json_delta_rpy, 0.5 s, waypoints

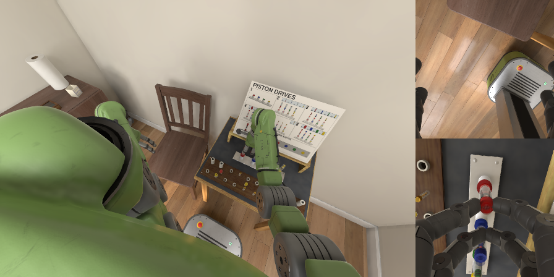R 550 28 116, 0 1 -100, 99 11 0, 8, tips 18 -10 145, 18 14 145, -18 5 145, -18 -3 145. L 258 504 185, 0 0 -100, 51 -86 0, 126, tips 18 74 147, 18 -74 147, -18 -74 147, -18 74 147. Base. Camera 94 35 831, 49 26 -84, 47 -88 0

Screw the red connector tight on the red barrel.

{"right": {"position": {"x": 0.7, "y": -0.7, "z": 1.9}, "rotation": {"roll": -0.3, "pitch": 0.1, "yaw": 0.1}, "grip": 0.00, "thumb": {"thumb_x": 0.0, "thumb_y": 4.5, "thumb_z": -2.5}, "index": {"index_x": 0.0, "index_y": -8.5, "index_z": -2.9}, "middle": {"middle_x": 0.0, "middle_y": -7.5, "middle_z": -3.5}, "ring": {"ring_x": 0.0, "ring_y": 8.0, "ring_z": -3.5}}, "left": {"position": {"x": 0.5, "y": 0.1, "z": -0.2}}, "base": {"forward": -0.1, "left": 0.0, "turn_left": 0.0}}
